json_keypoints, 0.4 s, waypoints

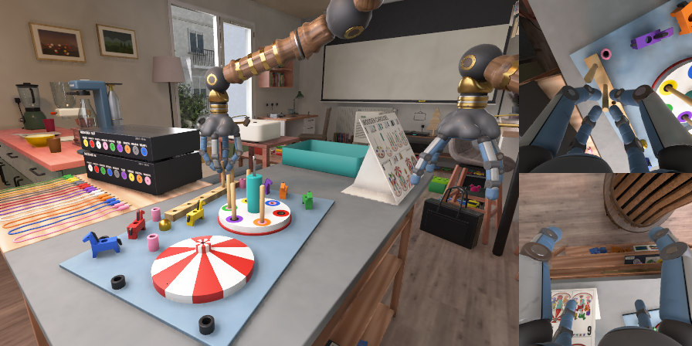R 408 11 130, 0 0 -100, 0 100 0, 195, tips 0 -110 179, 109 0 179, 0 109 179, -109 0 179. L 657 653 106, 0 0 -100, -18 -98 0, 28, tips 0 24 179, 24 0 179, -1 -24 178, -24 0 179. Base. Camera -259 548 346, 96 -3 -28, -3 -100 0
{"right": {"points": [407.8, 10.8, 250.3, 407.5, -97.2, 130.6, 407.6, 118.2, 130.1], "thumb": [0.0, -109.6, 178.9], "index": [109.4, 0.0, 179.0], "middle": [0.0, 109.4, 179.0], "ring": [-109.4, 0.0, 179.0]}, "left": {"points": [657.2, 653.3, 225.6, 652.6, 629.2, 105.6, 661.3, 676.8, 105.5], "thumb": [0.0, 23.8, 178.7], "index": [24.0, 0.0, 178.6], "middle": [-0.5, -24.1, 178.3], "ring": [-24.0, -0.2, 179.1]}, "base": [0.0, 0.0, 0.000]}

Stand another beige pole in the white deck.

{"right": {"points": [407.7, 10.9, 250.3, 407.5, -97.1, 130.6, 407.6, 118.3, 130.0]}, "left": {"points": [657.4, 653.3, 225.7, 653.6, 634.7, 105.7, 660.5, 671.7, 105.7], "thumb": [0.0, 16.8, 178.8], "index": [17.8, 0.0, 178.7], "middle": [-0.2, -18.0, 178.4], "ring": [-16.3, -0.2, 178.8]}}
